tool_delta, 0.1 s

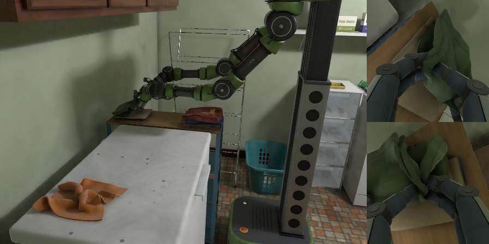R -244 564 1808, -60 80 -6, 37 34 86, 2, tips 0 -17 145, 12 3 146, -12 2 146. L -272 560 1690, -61 76 25, -39 -55 73, 0, tips 0 12 144, 12 -4 146, -12 -6 146. Base. Camera 1496, 1 36 93, 100 -2 0

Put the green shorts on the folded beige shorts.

R480507501496488503498t500521490i500485492m500485492 L487484500510492499500t500479490i500517491m500515493 B500500500
